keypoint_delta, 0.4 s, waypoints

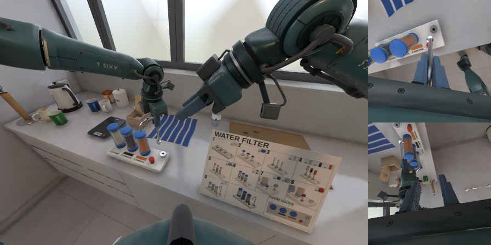R 4 147 235, -65 72 23, -33 0 -94, 35. L -115 309 394, -8 99 13, 61 15 -78, 9. Base. Camera 603, 0 62 79, 100 0 0

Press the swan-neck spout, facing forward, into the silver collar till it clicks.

R500500500500501500500501500 L494527531514500487515507460 B500500500
